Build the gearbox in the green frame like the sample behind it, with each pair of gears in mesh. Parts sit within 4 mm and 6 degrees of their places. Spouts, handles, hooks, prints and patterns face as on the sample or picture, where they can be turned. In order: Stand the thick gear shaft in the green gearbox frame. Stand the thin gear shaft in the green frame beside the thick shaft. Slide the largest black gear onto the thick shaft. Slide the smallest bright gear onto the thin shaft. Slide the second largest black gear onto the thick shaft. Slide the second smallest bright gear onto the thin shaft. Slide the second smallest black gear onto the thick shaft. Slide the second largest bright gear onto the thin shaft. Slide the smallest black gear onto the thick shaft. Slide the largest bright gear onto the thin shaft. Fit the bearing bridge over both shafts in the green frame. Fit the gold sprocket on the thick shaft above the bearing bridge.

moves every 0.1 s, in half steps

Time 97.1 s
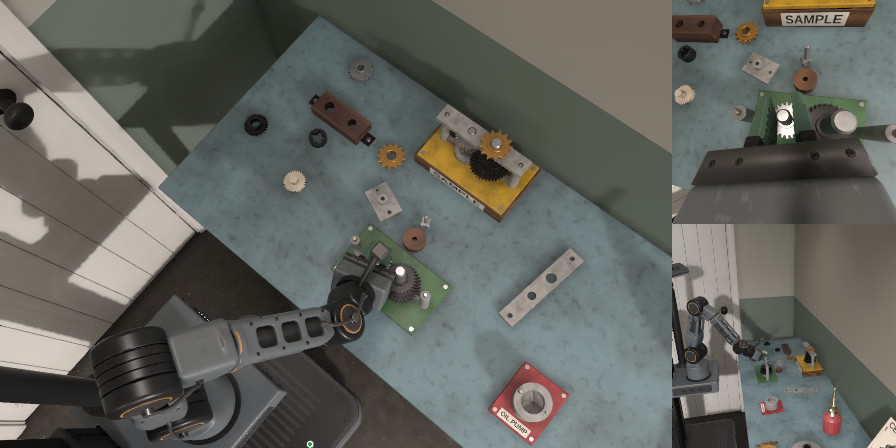C572 R494791321536557574590500457021e419703262

R500512500
R500508500
hold
hold
R500506500499500502510
R500502500
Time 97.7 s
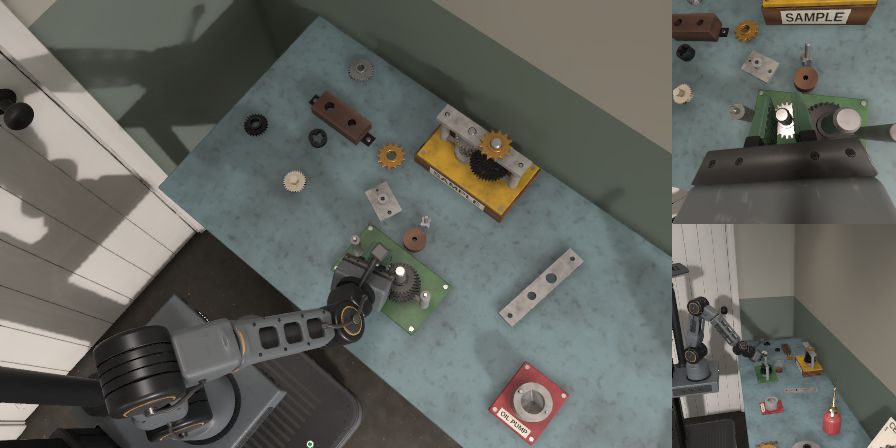C572 R494791321536557574590500457021e420703262

hold
hold
hold
R500496500
R499484497
